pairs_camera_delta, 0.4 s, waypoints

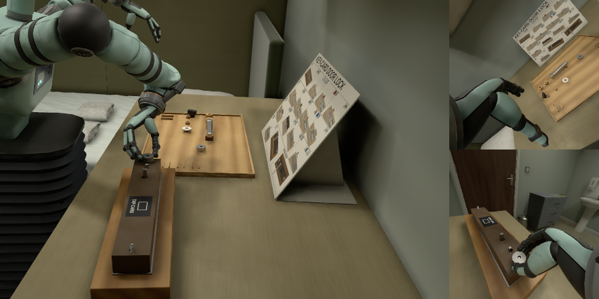R -173 11 941, 30 95 -12, -82 20 -54, 23, tips 13 22 105, 20 57 106, 6 57 105. L -260 -343 1305, -5 91 42, -99 1 -12, 81, tips 13 10 103, 18 -89 104, 3 -90 105. Base. Camera 1327, 5 -91 -41

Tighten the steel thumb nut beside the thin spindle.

R: position x=+1 y=+2 z=+0 rotation rx=+0.1 ry=+0.0 rz=-0.1 grip=-19 thumb thumb_x=+3 thumb_y=+31 thumb_z=-14 index index_x=-2 index_y=-15 index_z=-7 middle middle_x=-1 middle_y=-16 middle_z=-8 | L: position x=+1 y=+0 z=+0 rotation rx=+0.0 ry=+0.0 rz=+0.1 | base forward=+0 left=+0 turn_left=+0.0
